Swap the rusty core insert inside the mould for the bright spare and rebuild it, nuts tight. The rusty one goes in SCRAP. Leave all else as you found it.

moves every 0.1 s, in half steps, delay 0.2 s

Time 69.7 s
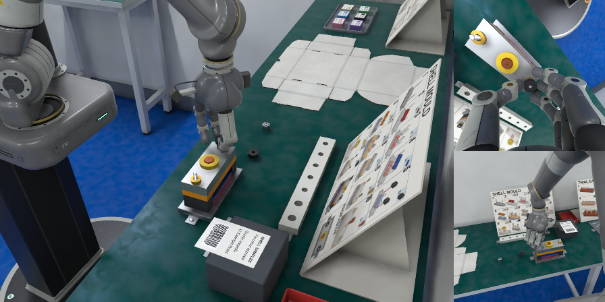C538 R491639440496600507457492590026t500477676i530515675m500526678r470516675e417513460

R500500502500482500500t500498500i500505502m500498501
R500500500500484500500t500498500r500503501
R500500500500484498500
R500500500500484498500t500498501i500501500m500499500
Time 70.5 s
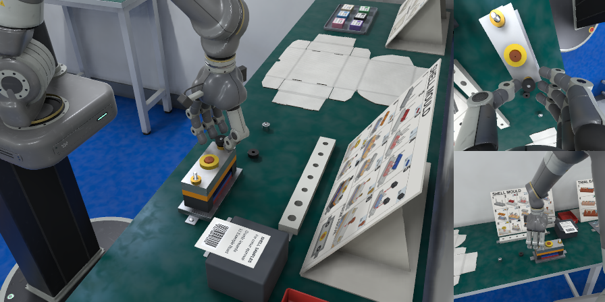C538 R491639441495600506433492574033t500471675i530527678m500527678r470526678e417513459

R500500500500482500500e500500488
R500500500500484500500e497500472
R500500498500488500500e495498470
hold
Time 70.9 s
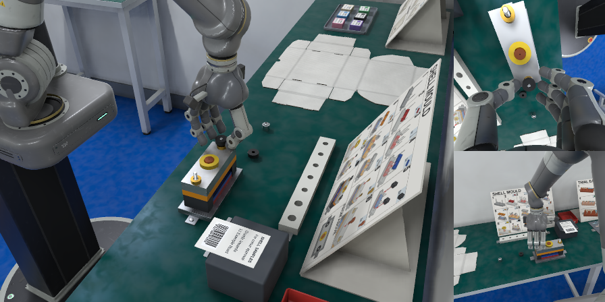C538 R491639441494600505424492564033t500471676i530527678m500527678r470526678e417513456

R500500502
hold
hold
R500498498500544500500
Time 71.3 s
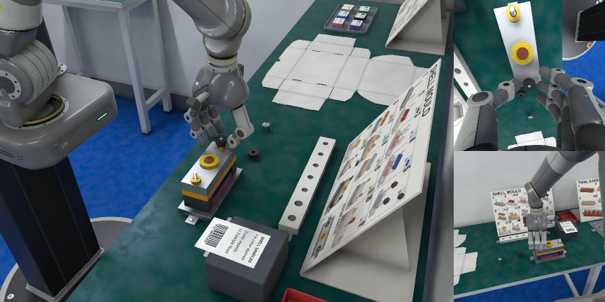C538 R491639441494600505422492562033t500471676i530527678m500527678r470526678e417513454

R498498500500588500500
R498498500500602500500
R498498500500602500500
R500498498500598500500
